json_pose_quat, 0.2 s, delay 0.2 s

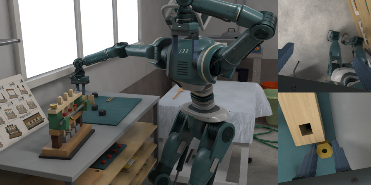R 379 -696 45, 0 0 -100, 71 -70 0, 27. L 299 297 419, 0 0 -100, 0 -100 0, 110. Base. Camera 1076 1310 613, -47 -84 -26, -87 50 -2
{"right": {"position": [0.379, -0.696, 0.045], "rotation": [0.002, -0.922, -0.387, 0.000], "gripper": 0.027}, "left": {"position": [0.299, 0.297, 0.419], "rotation": [0.000, -1.000, 0.000, 0.000], "gripper": 0.110}, "base": [0.000, 0.000, 0.000]}

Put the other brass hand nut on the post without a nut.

{"right": {"position": [0.402, -0.639, 0.105], "rotation": [0.001, -0.877, -0.480, 0.000], "gripper": 0.017}}
